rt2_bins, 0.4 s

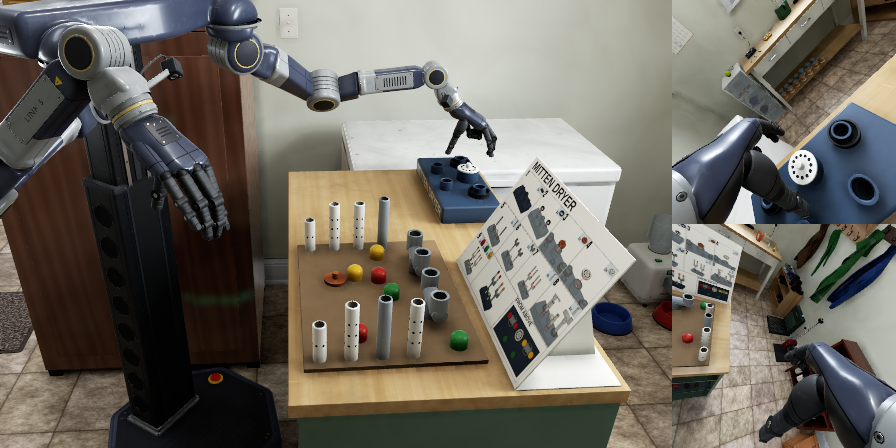R 464 -361 370, 0 0 -100, 100 0 0, 96, tips 15 -12 123, 21 106 124, 4 106 125, -13 107 122, -28 104 102. L 528 648 135, -1 2 -100, -90 -44 0, 96, tips 15 11 123, 23 -105 124, 6 -101 125, -10 -40 66, -22 -39 59. Base. Camera 1016 -884 756, -45 75 -48, 86 52 1

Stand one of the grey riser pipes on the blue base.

0 128 128 128 128 128 128 0 128 128 128 128 128 128 128 128 128 128 128 128 128 128 128 126 112 130 128 128 125 48 128 118 129 128 141 129 128 138 128 128 128 128 128 128 128 128 128 128
